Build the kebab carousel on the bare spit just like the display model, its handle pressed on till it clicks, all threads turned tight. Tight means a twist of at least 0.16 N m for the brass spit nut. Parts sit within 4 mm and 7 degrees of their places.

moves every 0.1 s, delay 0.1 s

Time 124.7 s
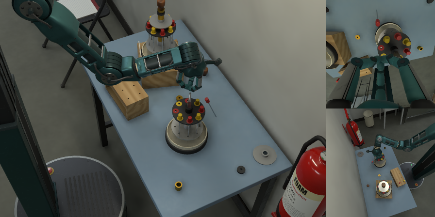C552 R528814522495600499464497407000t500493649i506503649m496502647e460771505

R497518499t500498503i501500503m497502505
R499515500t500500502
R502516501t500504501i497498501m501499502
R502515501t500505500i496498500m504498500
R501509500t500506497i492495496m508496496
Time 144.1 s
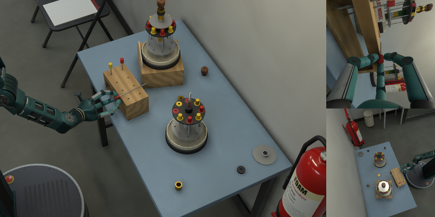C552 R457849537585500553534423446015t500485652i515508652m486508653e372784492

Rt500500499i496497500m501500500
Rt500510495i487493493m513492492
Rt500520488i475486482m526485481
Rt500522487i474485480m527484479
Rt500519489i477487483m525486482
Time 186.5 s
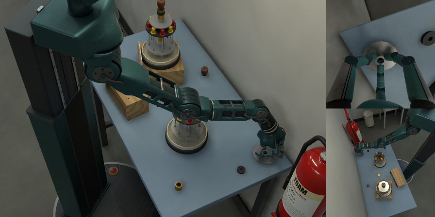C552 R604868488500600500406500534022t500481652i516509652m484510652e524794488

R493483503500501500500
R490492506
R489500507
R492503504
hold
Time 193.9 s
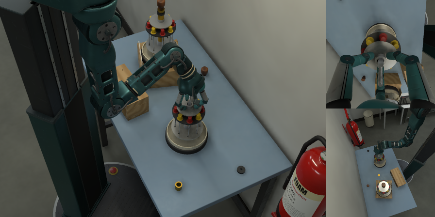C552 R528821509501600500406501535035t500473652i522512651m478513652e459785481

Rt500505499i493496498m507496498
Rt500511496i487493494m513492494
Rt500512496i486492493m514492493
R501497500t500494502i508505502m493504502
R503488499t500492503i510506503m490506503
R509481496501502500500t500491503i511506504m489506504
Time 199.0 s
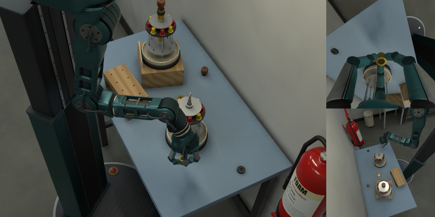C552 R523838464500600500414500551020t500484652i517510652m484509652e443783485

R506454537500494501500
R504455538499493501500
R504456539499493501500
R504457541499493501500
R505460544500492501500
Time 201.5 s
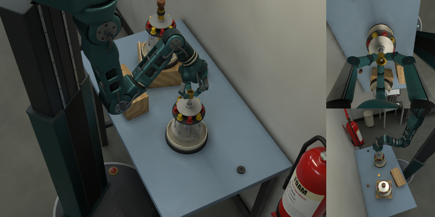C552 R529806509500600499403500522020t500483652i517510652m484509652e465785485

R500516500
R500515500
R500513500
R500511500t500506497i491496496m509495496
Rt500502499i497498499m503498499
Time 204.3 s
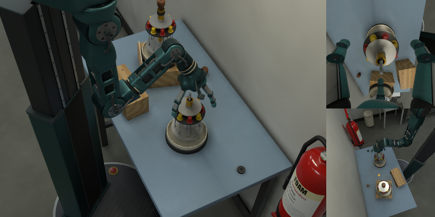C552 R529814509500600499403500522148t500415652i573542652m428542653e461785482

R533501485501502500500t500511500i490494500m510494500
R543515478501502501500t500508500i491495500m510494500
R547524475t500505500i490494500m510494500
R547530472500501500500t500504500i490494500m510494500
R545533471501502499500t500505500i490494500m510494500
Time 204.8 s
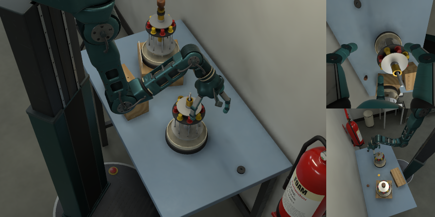C552 R546817501499600500403499524119t500432653i558534653m442533653e471784485

R541536469500501500500t500507500i490494500m510494500
R538538468t500508500i490494500m510494500
R536539466t500508500i490494500m510494500
R533538466t500509500i490494496m510494496
R529534468499501498500t500509500i490494491m510494491
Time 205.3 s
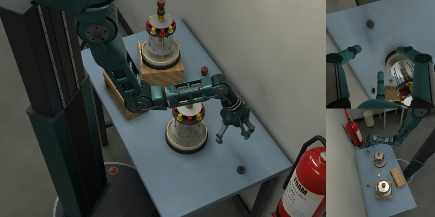C552 R567836484497600501403497525089t500442653i543525653m457525653e486781484

R525529472t500509500i490494488m510494487
R519521479499500497500t500510497i490494487m510494487
R513514486t500512491i496498493m503498493
R506508493t500512489i497498496m503498497
Rt500512487
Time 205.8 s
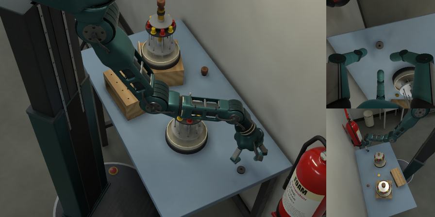C552 R579849471499600500403499526054t500457649i527516638m473516637e498776479

Rt500508496i498499498m502499498
Rt500502502i493496497m507496497
Rt500497502i499500500m501500500
Rt500501496
R500502500t500501496i501501500m499501500
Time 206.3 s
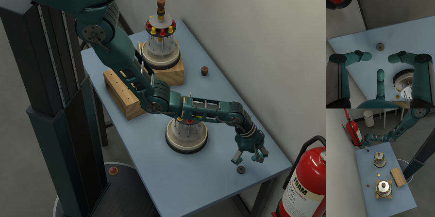C552 R579850471500600500403500526041t500467642i523513635m477513635e498776479

R500509500t500504497i496497498m504498498e500509500
R500517500t500499499i501500500m499500500e500518500
R500524500t500504497i497498499m503499499e500523500
R501524500t500501499i503502501m497502501e501522500
R501521500i502501501e500522500
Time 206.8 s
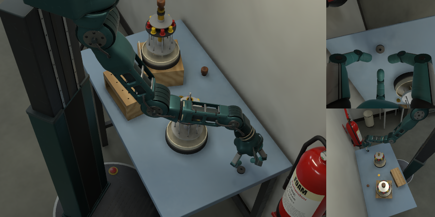C552 R579858471500600500403500526039t500471636i523513635m477513635e499784479

R500513500e499518500
hold
hold
hold
hold
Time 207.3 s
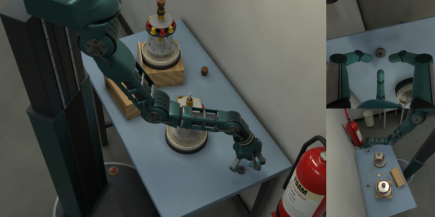C552 R579862471500600500403500526042t500471636i525515636m474515636e498788479

R500511500
R500520500
R500524500
R501522500t500503500i498499500m502499500
R501519500t500506500i496498500m504498500
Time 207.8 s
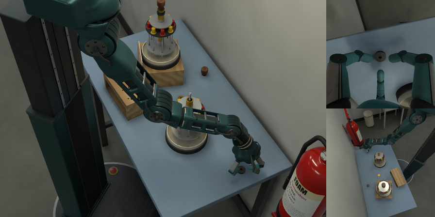C552 R579869471500600500403500526042t500471636i525515636m474515636e501787479

R500514500t500505500
R500508500t500504500i496498500m504498500
Ri496498500m504498500
Rt500502500i496498500
Rt500502500i496498500m504498500
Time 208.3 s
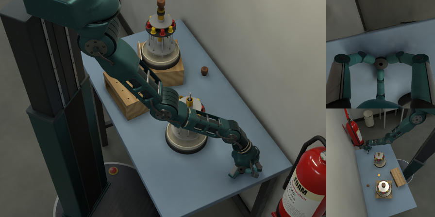C552 R579875471500600500403500526031t500477636i520512636m479512636e505784479

Rt500500501i500500501m500500501
Rt500500499i497498498m503498498
Rt500503497i494497496m506497496
Rt500505496i492495494m508495494
R500499500i492496496m507496496
R500491500t500504498
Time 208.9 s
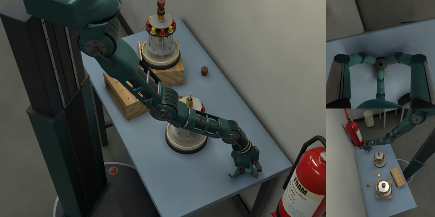C552 R579875471500600500403500526026t500478635i518511635m481511635e505784479

R500482501
R496472505
R492465510500499500500
R487458518m507496496
R482453524500498501500
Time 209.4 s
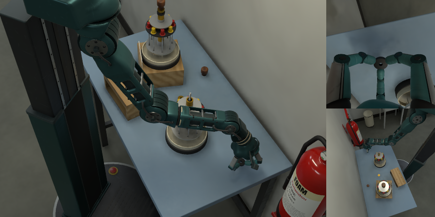C552 R577862474501600500403501525026t500478635i518510635m481511635e497789480

R479451528500497501500
R477452529
R475453529501498501500
R473453529501498501500
R472453530501497501500
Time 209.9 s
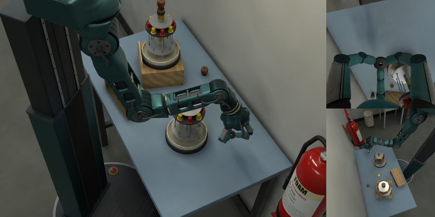C552 R566837488501600500402501522026t500478635i518510635m481511635e485794484

R471454530501497501500
R470455529500496500500
R467457527500496500500
R462461524500495501500
R458464520500494501500
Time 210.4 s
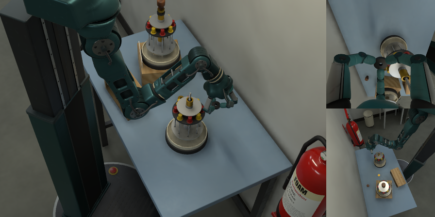C552 R549813503502600501401502515026t500478635i518510635m481511635e480795488

R457472515499494502500
R460481510500495502500
R469492506500496502500
R480500503500497502500
R490503502
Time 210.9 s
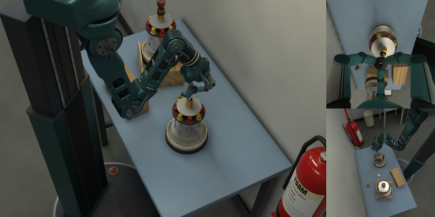C552 R530803509501600500400501506026t500478635i518510635m481511635e475796490

hold
hold
hold
R500504500
R500508500t500503499i493495495
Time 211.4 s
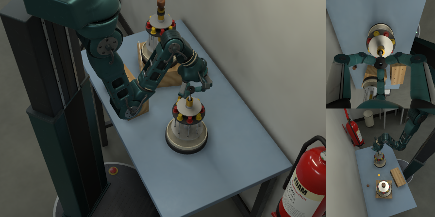C552 R529804509500600500400500505026t500478635i518510635m481511635e473796489

R500509499
R500508499
R500507500
R500505500
R500503500
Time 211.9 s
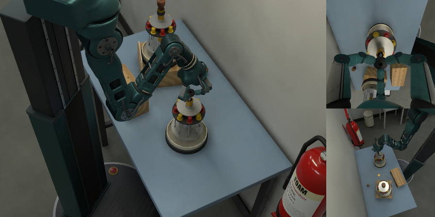C552 R529808509500600500400500505026t500478635i518510635m481511635e470797487

hold
hold
hold
R500505500t500502499i494496496m505496497
R500511500i496496497m504497498
R499514500t500501500i496497498m503497499
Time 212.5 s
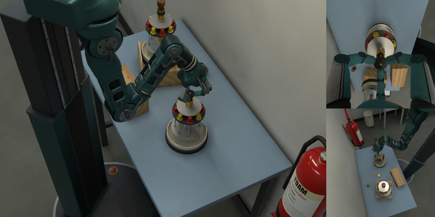C552 R529810509500600500400500505026t500478635i518510635m481511635e469797487

R499513500i497497498m503497499
R500513500i497497498m502497498
R500512500i498497498m502497498
R500508500t500501499i498497498m502497498
Ri498497499m502498499
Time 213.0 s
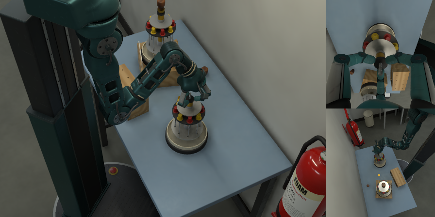C552 R528817509500600500400500505027t500478636i518511635m481511635e464797484

Ri498497499m501498500
Ri498497499m501498500
Rt500501500i498497499m501498499
Ri498497499m501498499
R501501500i498497499m501498499
Ri498497499m501498499
Ri498497500m501498500
Ri498497500m501498500
Ri498497499m501498500
Ri499498499
Rt500501500i499499500m500499500
Rt500499500i501500500m499500500
Rt500498500i501501500m499501500
Rt500497500i502501500m498501500
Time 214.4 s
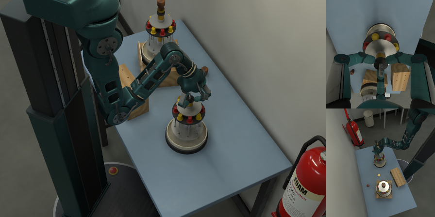C552 R529817509500600500400500505028t500478636i519511636m481511636e464797484

Rt500497500i502501500m498501500
Rt500496500i504502500m496502500
Ri504502500
hold
Rt500499501m498501501
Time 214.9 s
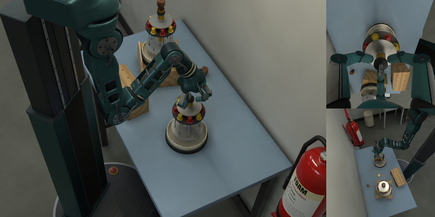C552 R529817509500600500400500505037t500473636i523513636m477513636e464797484

hold
hold
R499491502
R496484507
R490488521
R483499535500500499500
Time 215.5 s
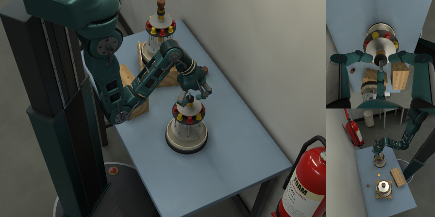C552 R528814511500600500400500505040t500472637i524514636m475514637e466797485

R478511546500499499500
R477522549500497499500
R483532548501496500500
R491539544501495501500
R500546539501494502500
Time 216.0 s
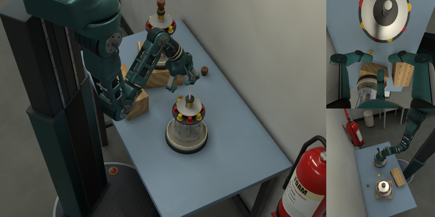C552 R518821533502600500400502502040t500472637i524514636m475514637e465797488

R506550534500494502500
R510552531500494501500
R512552528501493500500
R511548523501493500500
R509542517501494500500
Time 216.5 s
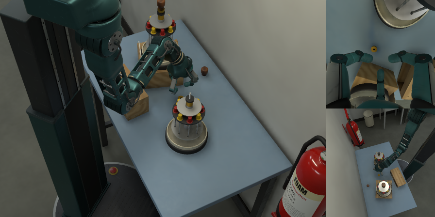C552 R521847551500600499400500491040t500472637i524514636m475514637e468796495

R506533510501496499500
R504524505502498499500
R502513501501499500500
hold
hold
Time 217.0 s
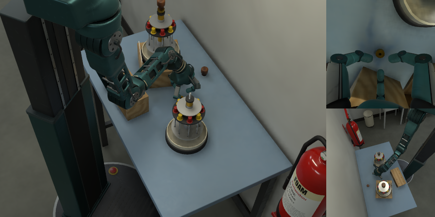C552 R524862556500600499401500484040t500472637i524514636m475514637e471795499

hold
R501510500
R501520500
R500523500
R500521500t500504500i498499501m503499500
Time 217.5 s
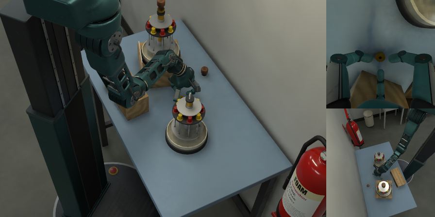C552 R524867556499600499401499484040t500472637i524514636m475514637e471795500

R500518500t500506500i496498501m504497500
R500513500
R500507500501500499500t500504500i495497500m505497500
Rt500503500i495497500m505497500
Ri495497500
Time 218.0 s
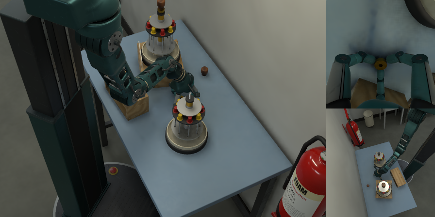C552 R524874556500600500401500484029t500478637i520511637m480511637e473794501

Rt500503500i495497500m505497500
Rt500499499i499499499m501499499
Rt500502497i495497496m505497496
Rt500506495i490494492m510494492
Rt500509495i488493492m512493492
R500498500i490494493m510494493
